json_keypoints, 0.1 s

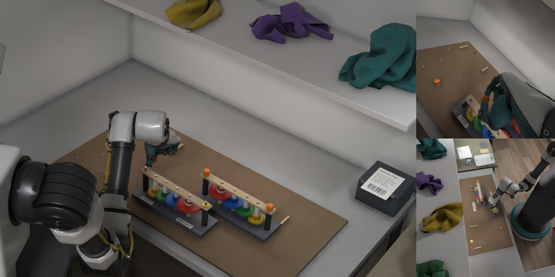R 534 -248 129, 2 11 -99, 98 -19 0, 4, tips 18 33 106, 19 59 108, 7 45 63, -10 42 56, -22 41 51. Base. Camera -861 -511 1263, 80 7 -60, 13 -99 5
{"arm": {"points": [531.0, -261.2, 248.5, 521.7, -246.0, 129.2, 545.5, -250.5, 129.2], "thumb": [18.3, 32.8, 106.0], "index": [18.7, 59.4, 107.9], "middle": [6.6, 44.6, 62.6], "ring": [-10.1, 42.1, 56.1], "little": [-21.8, 41.3, 51.0]}, "base": [0.0, 0.0, 0.000]}

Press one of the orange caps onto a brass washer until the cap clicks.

{"arm": {"points": [506.1, -295.7, 258.1, 501.5, -279.7, 138.9, 520.2, -286.6, 138.9], "thumb": [18.6, 40.2, 101.8], "index": [20.3, 49.2, 102.6], "middle": [6.6, 44.7, 62.6], "ring": [-10.5, 41.7, 56.6], "little": [-21.2, 40.9, 51.3]}, "base": [0.0, -0.1, 0.000]}
